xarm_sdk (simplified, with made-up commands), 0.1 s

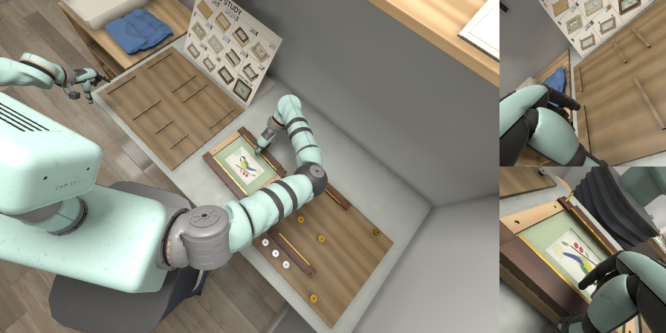R 443 -312 42, -3 1 -100, -81 59 3, 26, tips 12 12 104, 13 66 106, 6 37 62. L 450 288 159, 0 0 -100, -98 18 0, 60, tips 13 10 103, 13 -89 104, 5 -36 62. Base. Camera 43 -287 871, 36 1 -93, 24 -97 8
right.set_servo_cartesian([443.4, -311.7, 42.1, 178.3, -0.4, -125.8])
right.set_gripper_position(276)
right.move_thumb(12.2, 12.4, 104.5)
right.move_index(12.5, 65.9, 105.6)
right.move_middle(5.6, 36.6, 61.9)
left.set_servo_cartesian([449.6, 287.6, 159.5, -180.0, 0.0, -100.1])
left.set_gripper_position(637)
left.move_thumb(12.9, 10.2, 103.4)
left.move_index(13.1, -89.4, 103.7)
left.move_middle(5.4, -36.3, 62.4)
base.move(0.0, 0.0, 0.0)

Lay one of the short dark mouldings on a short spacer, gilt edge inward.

right.set_servo_cartesian([444.0, -313.6, 70.6, 178.2, -0.4, -125.8])
right.set_gripper_position(278)
right.move_thumb(13.1, 12.3, 104.5)
right.move_index(12.6, 65.5, 105.6)
right.move_middle(5.7, 36.6, 62.1)
left.set_servo_cartesian([449.3, 287.7, 159.8, -180.0, 0.0, -100.1])
left.set_gripper_position(638)
left.move_thumb(13.6, 10.0, 103.6)
left.move_index(13.1, -89.3, 103.5)
left.move_middle(5.4, -36.3, 62.9)
base.move(0.3, -0.1, 0.0)
